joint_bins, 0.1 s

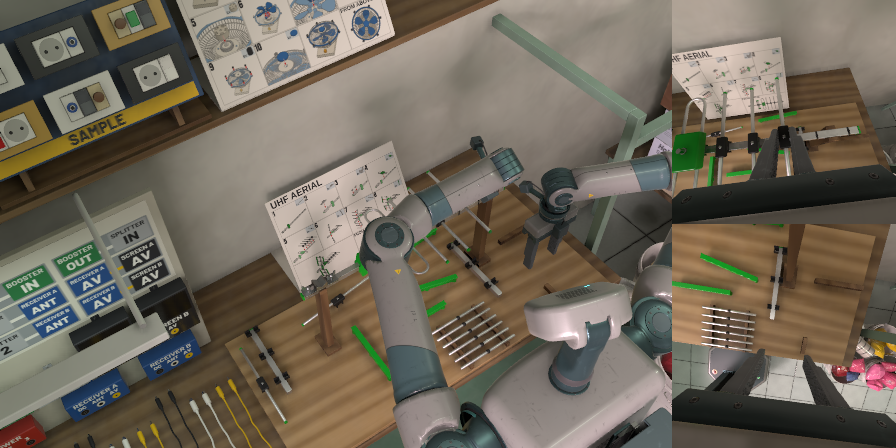R joints 112 70 -112 133 -87 83 61, 433 -358 229, 1 0 -100, 1 -100 0, 70. L joints 102 -16 -91 74 72 -89 90, 635 -248 333, 51 0 -86, 0 -100 0, 19. Torso joints 756. Base. Camera -242 569 1666, 57 -30 -77, -53 -85 -6

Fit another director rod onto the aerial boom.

128 128 128 128 128 128 128 139 127 128 127 128 127 128 129 1 128 128 128 128
